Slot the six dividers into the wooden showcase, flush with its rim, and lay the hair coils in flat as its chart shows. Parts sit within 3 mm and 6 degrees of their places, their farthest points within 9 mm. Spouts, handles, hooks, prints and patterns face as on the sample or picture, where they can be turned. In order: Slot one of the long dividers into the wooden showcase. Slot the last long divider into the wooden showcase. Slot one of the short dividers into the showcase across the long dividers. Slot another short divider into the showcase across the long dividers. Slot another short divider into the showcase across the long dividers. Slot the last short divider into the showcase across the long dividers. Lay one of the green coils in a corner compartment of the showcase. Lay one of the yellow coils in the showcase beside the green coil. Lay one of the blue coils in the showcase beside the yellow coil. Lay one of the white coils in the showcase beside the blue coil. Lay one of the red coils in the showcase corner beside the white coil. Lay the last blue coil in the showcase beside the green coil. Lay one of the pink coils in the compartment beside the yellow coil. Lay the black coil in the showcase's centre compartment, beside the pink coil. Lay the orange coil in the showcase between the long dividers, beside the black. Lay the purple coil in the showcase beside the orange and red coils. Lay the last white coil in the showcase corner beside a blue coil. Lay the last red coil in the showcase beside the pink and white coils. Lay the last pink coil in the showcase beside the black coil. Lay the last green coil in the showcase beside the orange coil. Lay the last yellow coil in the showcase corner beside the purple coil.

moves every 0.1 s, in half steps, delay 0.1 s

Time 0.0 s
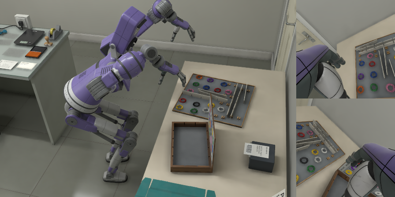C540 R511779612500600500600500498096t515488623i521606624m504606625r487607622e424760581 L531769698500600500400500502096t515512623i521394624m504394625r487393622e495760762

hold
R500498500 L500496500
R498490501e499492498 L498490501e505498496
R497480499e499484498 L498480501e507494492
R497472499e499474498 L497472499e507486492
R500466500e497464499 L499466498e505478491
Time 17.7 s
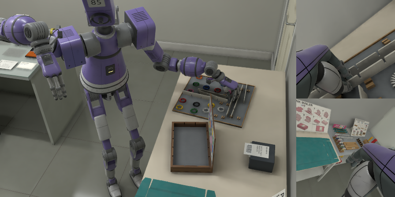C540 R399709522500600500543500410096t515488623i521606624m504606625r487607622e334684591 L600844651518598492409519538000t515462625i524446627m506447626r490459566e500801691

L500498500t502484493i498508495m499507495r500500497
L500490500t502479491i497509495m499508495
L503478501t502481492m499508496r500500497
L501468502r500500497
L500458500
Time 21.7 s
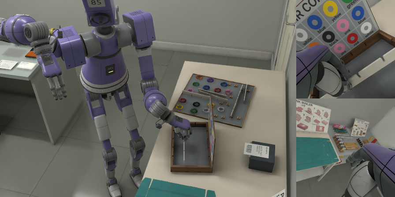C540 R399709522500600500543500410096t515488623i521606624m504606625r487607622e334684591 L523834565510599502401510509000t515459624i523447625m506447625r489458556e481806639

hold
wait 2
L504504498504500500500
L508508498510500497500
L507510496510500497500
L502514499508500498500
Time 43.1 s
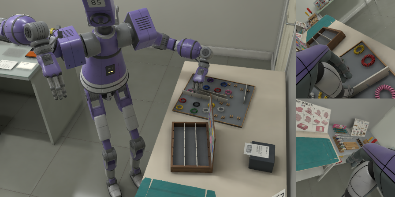C540 R399709522500600500543500410096t515488623i521606624m504606625r487607622e334684591 L550837665497600494542506590013t515467624i524439626m507439626r490460566e499783719

hold
L499508498
L498516496
L498520496
L499518498
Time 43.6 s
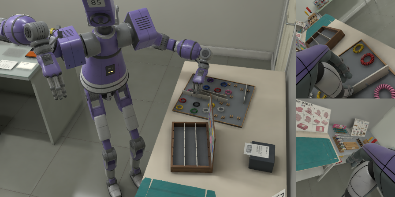C540 R399709522500600500543500410096t515488623i521606624m504606625r487607622e334684591 L549838665497600495542506591013t515467624i524439626m507439626r490460566e499784718

L500516500
L500512500
L500510500
L500510500
L500508500
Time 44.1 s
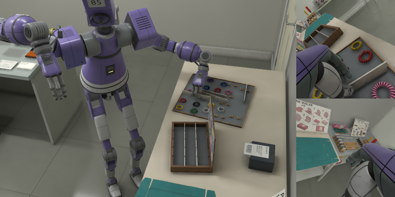C540 R399709522500600500543500410096t515488623i521606624m504606625r487607622e334684591 L549842665497600494542506591013t515467624i524439626m507439626r490460566e499785717

L500508500t500498500i500504500m500504500
L501506502t500495500i500506500m500506500
L502502504i499506499m500506499
L502500504t500496500i499507499m499506499
L502500504t500496500i500506500m499505500
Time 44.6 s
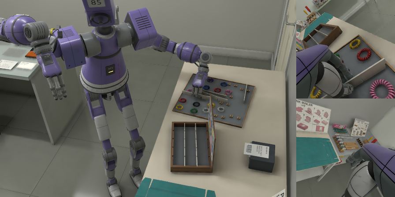C540 R399709522500600500543500410096t515488623i521606624m504606625r487607622e334684591 L549844665497600494542506591004t515464624i524444626m507444625r490460566e499785717

Lt500498500m500504500
L501500502t501493497i499501498m500502498r500500499
L501496502t501485494i498504497m500504496r500500497
L500490500t502479491i498506496m499507495
L500478500t502482493i498508496r500500497
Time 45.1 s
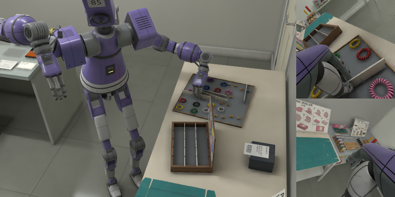C540 R399709522500600500543500410096t515488623i521606624m504606625r487607622e334684591 L550844666497600494542506591000t515461624i524447625m506447625r490460565e499785717

L500468500i498509496r500500497
L500460500m499509496
L500456500r500500497
L500470500
Lr500499497
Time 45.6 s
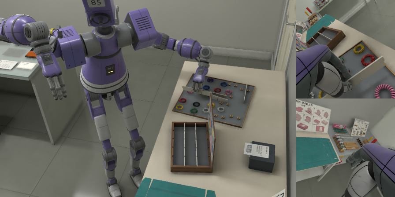C540 R399709522500600500543500410096t515488623i521606624m504606625r487607622e334684591 L550835665498600495542506591000t515460623i524447625m506447625r490460560e499782719

L500498500
hold
L496496497r500499499
L489482487
L480466472
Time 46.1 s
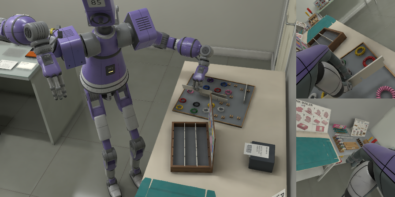C540 R399709522500600500543500410096t515488623i521606624m504606625r487607622e334684591 L550833665498600494542506591000t515460623i524447625m506447625r490459557e499782720

L464468449r500499499
L450482429
L445492411
L450496407498498501500
L456498401498494501500
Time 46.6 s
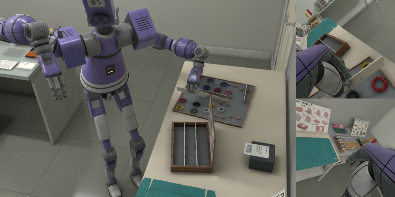C540 R399709522500600500543500410096t515488623i521606624m504606625r487607622e334684591 L539827651498600495542505591000t515460623i524447625m506447625r490457556e497784719

L463500398497490499500e508534458
L474500397497488499500e514536451
L480500396497486499500e519536444
L488500394497486499500e525534437
L495500394497486499500e526534430
